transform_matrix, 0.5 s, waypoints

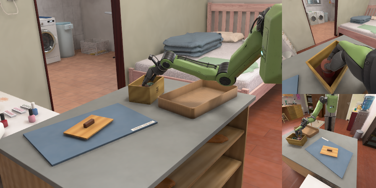R 637 -461 96, 57 11 -82, 20 -98 0, 5, tips 17 33 125, 16 61 126, 7 44 66, -10 42 59. Base. Camera 323 1035 608, 20 -91 -35, -98 -20 -5
matrix: 0.799 0.197 0.568 0.637 0.162 -0.980 0.113 -0.461 0.579 0.002 -0.815 0.096; gripper: 0.005; thumb: 0.017 0.033 0.125; index: 0.016 0.061 0.126; middle: 0.007 0.044 0.066; ring: -0.010 0.042 0.059
base: 0.000 0.000 0.000

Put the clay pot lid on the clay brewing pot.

matrix: 0.798 0.197 0.569 0.639 0.162 -0.980 0.113 -0.461 0.580 0.002 -0.814 0.084; gripper: 0.000; thumb: 0.017 0.039 0.123; index: 0.016 0.054 0.124
